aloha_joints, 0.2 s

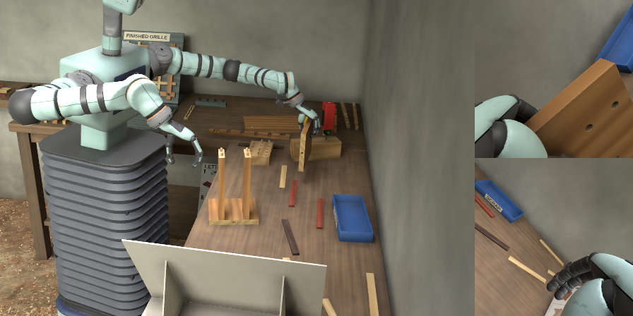R joints 65 95 -44 100 116 -73 31, 523 -391 323, 0 0 -100, 97 26 0, 45, tips 13 10 104, 18 68 106, 4 68 105. L joints 64 57 -47 80 75 -77 63, 648 302 170, 0 -1 -100, -100 -10 0, 13, tips 13 -26 104, 17 -52 105, 4 -52 105. Torso joints 241. Base. Camera 1132 -1480 893, -36 84 -41, 92 40 2
[1.112, 0.996, -0.817, 1.397, 1.301, -1.352, 1.103, 0.16, 0.013, -0.026, 0.104, 0.017, -0.052, 0.105, 0.004, -0.052, 0.105, 1.131, 1.658, -0.766, 1.746, 2.020, -1.272, 0.542, 0.55, 0.013, 0.010, 0.104, 0.018, 0.068, 0.106, 0.004, 0.068, 0.105, 0.241, 0.000, 0.000, 0.000]

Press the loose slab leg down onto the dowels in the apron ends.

[1.126, 1.002, -0.812, 1.400, 1.323, -1.373, 1.104, 0.00, 0.015, -0.041, 0.100, 0.018, -0.042, 0.102, 0.004, -0.046, 0.103, 1.130, 1.658, -0.766, 1.746, 2.020, -1.272, 0.542, 0.55, 0.013, 0.010, 0.104, 0.018, 0.068, 0.106, 0.004, 0.068, 0.105, 0.241, 0.000, 0.000, 0.000]
